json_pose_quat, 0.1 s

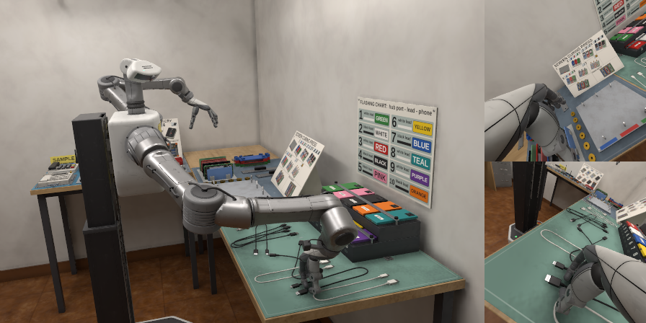R 476 -597 5, -13 -13 -98, -6 99 -13, 6, tips 17 35 122, 18 67 124, 6 46 80, -11 44 72. L 356 448 333, 0 0 -100, -100 0 0, 104, tips 9 10 133, 25 -112 135, 6 -113 135, -11 -113 131. Base. Camera 86 -1536 633, 22 95 -24, 97 -24 -5
{"right": {"position": [0.476, -0.597, 0.005], "rotation": [0.069, 0.026, -0.995, 0.065], "gripper": 0.006, "thumb": [0.017, 0.035, 0.122], "index": [0.018, 0.067, 0.124], "middle": [0.006, 0.046, 0.080], "ring": [-0.011, 0.044, 0.072]}, "left": {"position": [0.356, 0.448, 0.333], "rotation": [0.000, 0.707, -0.707, -0.001], "gripper": 0.104, "thumb": [0.009, 0.010, 0.133], "index": [0.025, -0.112, 0.135], "middle": [0.006, -0.113, 0.135], "ring": [-0.011, -0.113, 0.131]}, "base": [0.000, 0.000, 0.000]}

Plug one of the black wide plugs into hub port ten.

{"right": {"position": [0.475, -0.598, 0.003], "rotation": [0.069, 0.025, -0.995, 0.066], "middle": [0.006, 0.047, 0.080]}, "left": {"position": [0.356, 0.447, 0.333]}}
